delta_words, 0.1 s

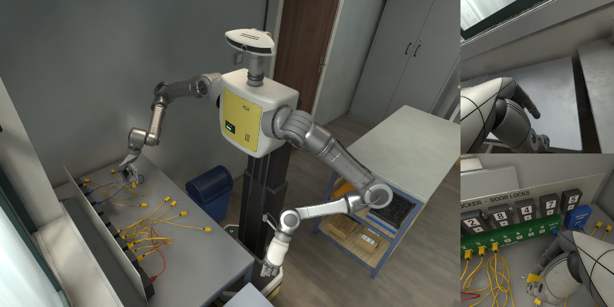R -428 971 1004, 40 81 -43, -92 37 -15, 4, tips 16 36 134, 17 63 136, 7 49 68, -11 47 60. L 180 1028 612, -16 98 5, 30 0 95, 18, tips 15 -27 135, 16 -75 136, 7 -47 80, -11 -43 72. Base. Camera 1146, 3 61 79, 100 -4 0

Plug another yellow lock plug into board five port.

R left 5 down 1 near 17 tipaway 1 cw 9 tipright 2 close 4t504534485i507466483m500500500r500500500 L right 0 close 1t500500500i500500500m500500500r500500500 B500500500
